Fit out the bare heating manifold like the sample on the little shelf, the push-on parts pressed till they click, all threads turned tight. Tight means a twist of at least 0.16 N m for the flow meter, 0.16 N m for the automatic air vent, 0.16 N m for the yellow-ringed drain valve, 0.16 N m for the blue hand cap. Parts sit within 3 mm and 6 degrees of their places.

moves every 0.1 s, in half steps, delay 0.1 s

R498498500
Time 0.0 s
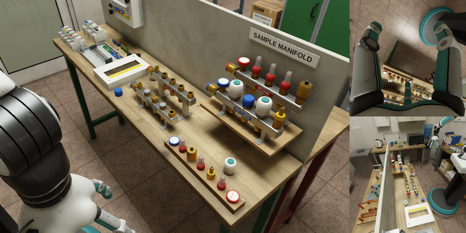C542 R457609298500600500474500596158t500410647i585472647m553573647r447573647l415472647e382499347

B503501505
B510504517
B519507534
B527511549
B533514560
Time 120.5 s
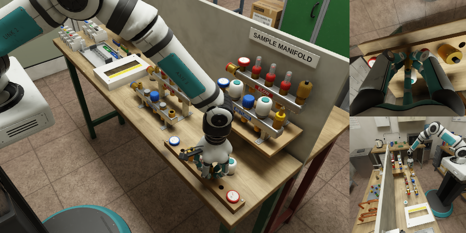C542 R525673379500600500550500587021t500481646i517494647m511515647r490515647l482494647e454538385

R487414517500480500500t500511494i484505490m490487491r510486490l516506490
R480408537500472500500i484506490m490487491r511486490l517506490
R469416555499466502500
R462434573499464502500
R457450582500464500500l517505490
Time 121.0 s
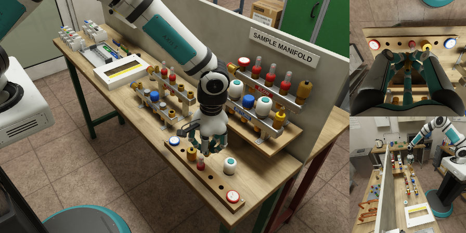C542 R520652388500600500528500596019t500482646i516494646m510514646r490514646l483494646e444524389

R452464589500464500500
R451474591500464500500
R450484595502464501500
R450490594502466501500
R450496595500466500500
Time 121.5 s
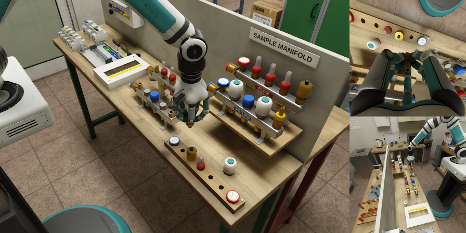C542 R508645412500600500495500600019t500482646i516494646m510514646r490514646l483494646e433514399

R451500593500464500500
R451508591502464501500
R456514584502468501500
R466524564502478501500
R478528541500486500500
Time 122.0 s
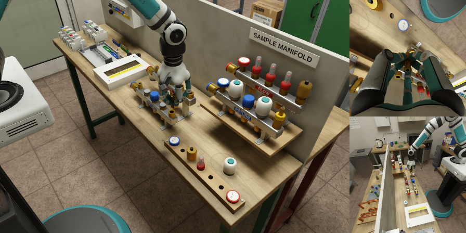C542 R496647434500600500467500594019t500482646i516494646m510514646r490514646l483494646e428512410

R489524517
R496514505
R499506497502500501500
hold
hold
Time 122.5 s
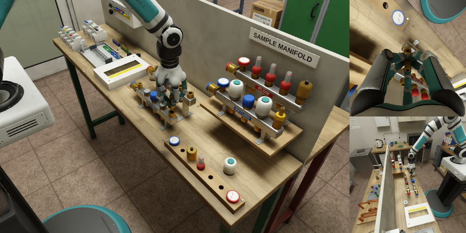C542 R494652440500600500461500592019t500482646i516494646m510514646r490514646l483494646e430514413

hold
hold
hold
R500498496
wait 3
R499512497
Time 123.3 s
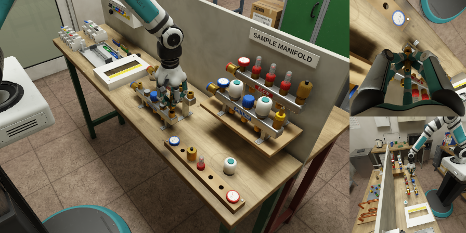C542 R494652440500600500461500592019t500482646i516494646m510514646r490514646l483494646e430514413

R498524499
R498528499
R498522499500508500500
R499514497500544500500
R498504495500582500500m491486491l517503490
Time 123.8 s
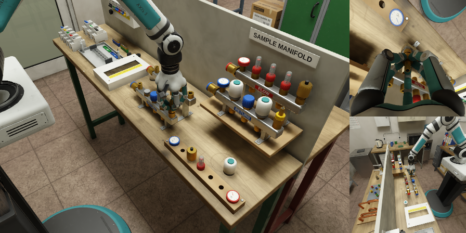C542 R494658440500600500463500593019t500482646i516495646m510514646r490514646l483495646e433517415

R498504495500602500500
R498504495500606500500
R498504495500608500500
R498504495500608500500
R498502495499608502500
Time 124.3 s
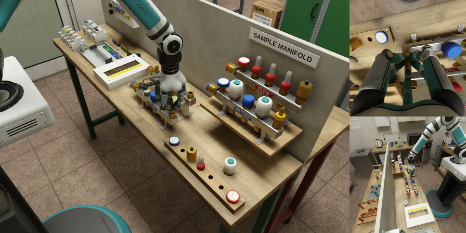C542 R494658440501600500546500589019t500482645i517494646m511514646r490514646l483495646e433517415

R498502495499608502500
R498504495500608500500
R498502495500608500500i484507491m489487491
R498502495500608500500
R498502495500606500500
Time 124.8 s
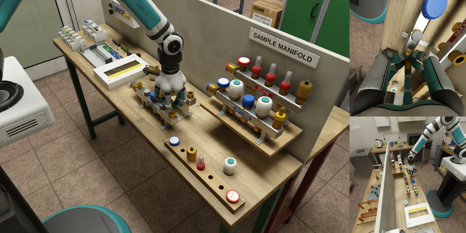C542 R494658440500600500600500501019t500482646i517494646m511514646r491514646l483494646e433517415

R498502495500606500500
R498502495500608500500
R498502495500608500500
R497502497500608500500
R497502497500608500500
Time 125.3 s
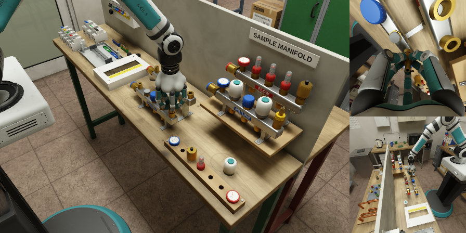C542 R494658440500600500558500418019t500482646i517494646m510514646r491514646l483494646e433517415

R497502497500608500500
R497502497500608500500
R498502495500608500500t500510495i484508490m490487490r509485490l517503491
R498502495500608500500
R499502497500608500500
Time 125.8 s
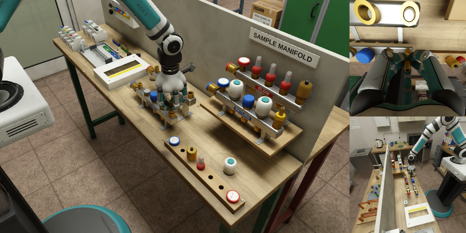C542 R494658440500600500464500407019t500482646i517494646m510514646r490513646l483494646e433517415

R499502497500602500500
R499502497500568500500
R499502497500528500500
hold
hold
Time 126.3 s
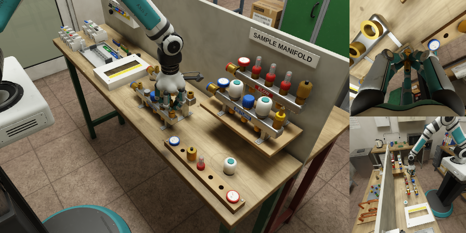C542 R494658440500600500418500443019t500482646i517495646m510514645r490513646l483494646e433517415

Rt500506497i491504495m495493495r506492495l510502495
R500502496500498500500t500501500i499500500m499499500r501499500l501500500
Rt500499500i501500500m500501500r500501500l499500500
R499502497500490500500
R499502497500454500500t500499499m501500499r500500499l500500499
R499500497500416500500t500499500i501500500m501501500r500501500l500500499
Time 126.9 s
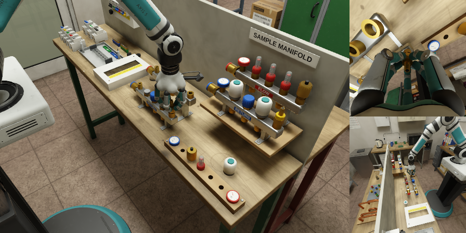C542 R494658440500600500422500437022t500480646i518494646m510515646r488515647l481493646e433517415

R497500497500396500500t500496500i504498500m503503500r498503500l497499500
R497498497500392500500r498503499l496499500
R499498497500392500500t500498500r499502500l497499500
R501496498500392500500i502499500r499503500l498500500
R499498497500392500500m501501500
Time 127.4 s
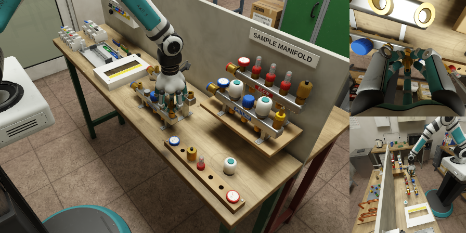C542 R494658440500600500506500400030t500476646i522493646m513518646r487518646l478492646e433517415

R499498497500392500500t500499500r499502500
R499498497500392500500i501500500m501501500
R500498500500392500500m501501501
R498498499500392500500
R499498497500392500500
